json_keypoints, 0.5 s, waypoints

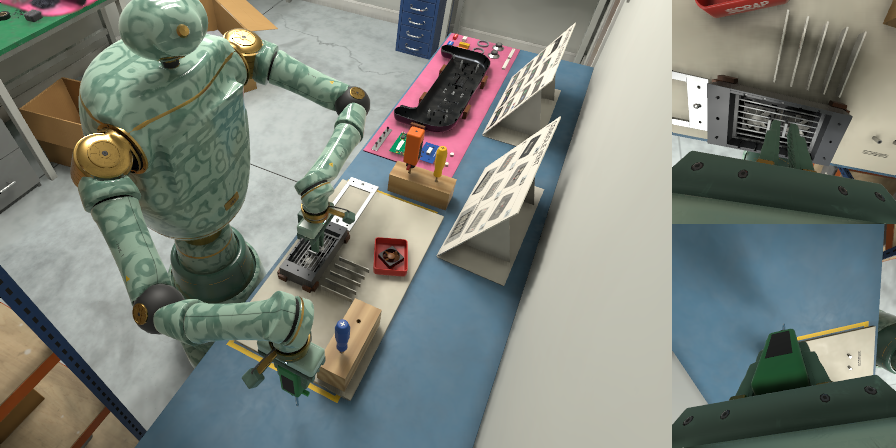R 563 -358 191, -1 0 -100, -100 1 1, 42. L 403 16 76, 1 1 -100, -1 -100 -1, 12. Base. Camera 803 -659 1057, -30 59 -75, 89 46 1
{"right": {"points": [563.9, -358.0, 311.4, 593.8, -358.5, 191.2, 531.9, -357.8, 191.7]}, "left": {"points": [401.8, 15.5, 196.4, 402.6, 0.5, 76.3, 402.8, 32.4, 76.5]}, "base": [0.0, 0.0, 0.000]}

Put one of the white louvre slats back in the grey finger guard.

{"right": {"points": [564.1, -358.2, 312.1, 588.8, -358.6, 191.9, 537.2, -358.0, 192.3]}, "left": {"points": [512.8, -52.1, 194.9, 513.0, -68.2, 74.9, 513.1, -36.3, 74.9]}, "base": [0.1, -0.1, 0.000]}
